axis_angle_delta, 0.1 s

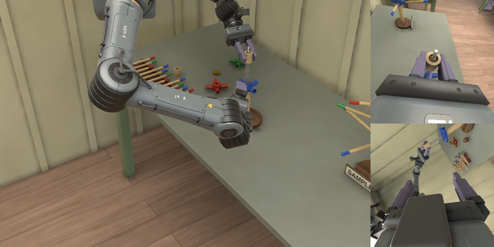R 308 -307 332, 11 98 -18, -33 -14 -93, 94. L 394 42 277, 30 -81 -50, -94 -35 1, 30. Base. Camera 167 -1527 1156, 0 80 -59, 100 -2 -3

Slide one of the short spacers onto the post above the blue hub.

right position: 0.0 0.0 0.0
left position: 0.0 0.0 -4.5; rotation: -0.58 -0.77 0.26 0.1; gripper: 0.0
